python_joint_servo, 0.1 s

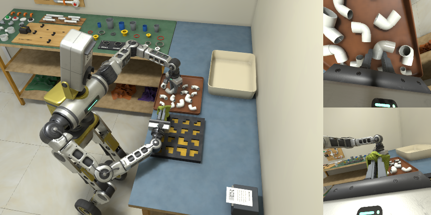R joints 52 3 -69 73 -28 44 -98, 386 223 158, -26 94 21, 97 26 0, 6. L joints 118 99 -125 101 -95 84 -111, 317 520 31, 0 0 -100, -91 42 0, 27. Torso joints 360. Base. Camera 855 -704 1292, -31 61 -73, 90 44 -2
right.servo_j([0.901, 0.054, -1.211, 1.272, -0.480, 0.770, -1.716])
right.gripper.move(0.006)
left.servo_j([2.068, 1.720, -2.180, 1.756, -1.661, 1.471, -1.944])
left.gripper.move(0.027)
torso.move(0.360)
base.move(0.000, 0.000, 0.000)

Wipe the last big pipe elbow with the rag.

right.servo_j([0.920, 0.017, -1.197, 1.189, -0.474, 0.814, -1.725])
right.gripper.move(0.004)
left.servo_j([2.085, 1.728, -2.111, 1.768, -1.650, 1.558, -1.945])
left.gripper.move(0.000)
